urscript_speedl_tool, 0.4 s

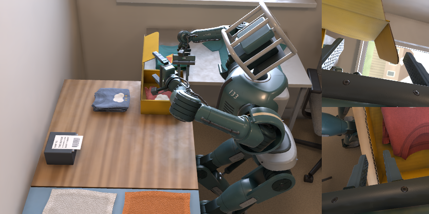R 146 1153 1538, 0 86 -50, -100 0 1, 29. L 5 948 1356, -52 0 86, 0 -100 -1, 108. Base. Camera 1220, 2 66 75, 100 -3 0

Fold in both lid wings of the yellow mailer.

speedl(in_tool([0.002, 0.000, -0.079, -0.01, 0.07, 0.04]), a=5) # right
rq_move(173) # right
speedl(in_tool([0.020, 0.006, -0.065, 0.26, 0.00, -0.41]), a=5) # left
rq_move(26) # left
set_base([0.000, 0.000, 0.000])
